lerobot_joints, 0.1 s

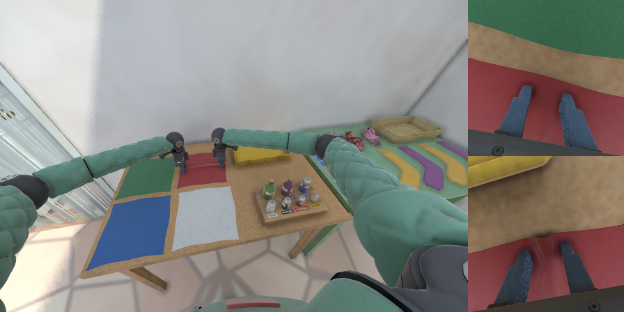R joints 69 31 -87 90 72 -82 -28, 813 -84 13, 0 0 -100, -100 5 0, 35. L joints 70 35 -87 90 -107 81 -37, 822 142 13, 0 0 -100, 100 -4 0, 34. Torso joints 728. Base. Head -12 42. Camera 146 -17 694, 72 -15 -68, -21 -98 0
{"right_j1.pos": 69.2, "right_j2.pos": 31.1, "right_j3.pos": -87.1, "right_j4.pos": 89.7, "right_j5.pos": 71.7, "right_j6.pos": -81.8, "right_j7.pos": -27.8, "right_grip.pos": 31, "left_j1.pos": 69.7, "left_j2.pos": 35.4, "left_j3.pos": -87.3, "left_j4.pos": 89.9, "left_j5.pos": -107.2, "left_j6.pos": 80.7, "left_j7.pos": -36.9, "left_grip.pos": 31, "t1.pos": 728.5, "forward.pos": 0.0, "left.pos": 0.0, "turn_left.pos": 0.0, "pan.pos": -12.0, "tilt.pos": 42.0}

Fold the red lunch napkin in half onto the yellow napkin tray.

{"right_j1.pos": 69.0, "right_j2.pos": 31.2, "right_j3.pos": -87.1, "right_j4.pos": 89.7, "right_j5.pos": 71.6, "right_j6.pos": -81.6, "right_j7.pos": -27.8, "right_grip.pos": 26, "left_j1.pos": 69.6, "left_j2.pos": 35.4, "left_j3.pos": -87.4, "left_j4.pos": 89.7, "left_j5.pos": -107.2, "left_j6.pos": 80.6, "left_j7.pos": -37.0, "left_grip.pos": 26, "t1.pos": 728.0, "forward.pos": 0.0, "left.pos": -0.1, "turn_left.pos": 0.0, "pan.pos": -12.0, "tilt.pos": 42.0}
